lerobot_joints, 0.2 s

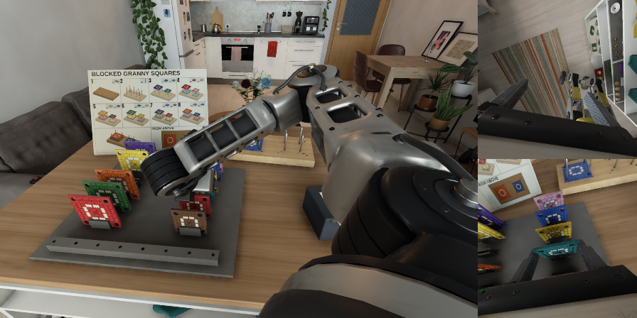R joints 97 59 -114 124 -134 99 -54, 430 -353 85, 37 -60 -71, -85 -52 0, 75. L joints 115 83 -84 127 -68 112 -132, 290 330 241, 0 0 -100, 0 -100 0, 110. Torso joints 407. Base. Head -53 34. Camera 93 -71 448, 49 -66 -56, -80 -60 0
{"right_j1.pos": 96.6, "right_j2.pos": 58.9, "right_j3.pos": -114.2, "right_j4.pos": 123.5, "right_j5.pos": -134.2, "right_j6.pos": 99.3, "right_j7.pos": -53.7, "right_grip.pos": 68, "left_j1.pos": 114.6, "left_j2.pos": 83.0, "left_j3.pos": -84.2, "left_j4.pos": 127.0, "left_j5.pos": -68.4, "left_j6.pos": 111.8, "left_j7.pos": -131.6, "left_grip.pos": 100, "t1.pos": 406.7, "forward.pos": 0.0, "left.pos": 0.0, "turn_left.pos": 0.0, "pan.pos": -53.4, "tilt.pos": 34.1}

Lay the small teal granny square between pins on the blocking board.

{"right_j1.pos": 103.3, "right_j2.pos": 61.3, "right_j3.pos": -112.9, "right_j4.pos": 125.5, "right_j5.pos": -129.2, "right_j6.pos": 101.8, "right_j7.pos": -54.7, "right_grip.pos": 59, "left_j1.pos": 114.9, "left_j2.pos": 82.8, "left_j3.pos": -84.0, "left_j4.pos": 126.8, "left_j5.pos": -68.0, "left_j6.pos": 112.1, "left_j7.pos": -131.5, "left_grip.pos": 100, "t1.pos": 404.4, "forward.pos": 0.0, "left.pos": 0.0, "turn_left.pos": 0.0, "pan.pos": -53.3, "tilt.pos": 34.1}
